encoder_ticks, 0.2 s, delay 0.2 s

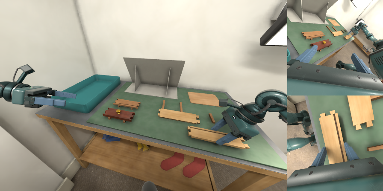R joints 49 77 -43 117 -81 85 -40, 389 -298 46, 8 34 -94, 97 -22 0, 57. L joints 13 67 14 102 -49 81 -32, 415 317 195, 27 -90 -35, -86 -39 33, 110. Torso joints 258. Base. Camera 119 4 408, 84 4 -53, 5 -100 0
2608,2919,1562,3382,1121,3015,1594,57,2194,2807,2207,3212,1488,2975,1679,110,258,0,0,2048

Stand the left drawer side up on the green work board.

2657,2844,1557,3416,1043,3033,1868,45,2194,2807,2207,3212,1488,2975,1679,110,258,0,0,2048
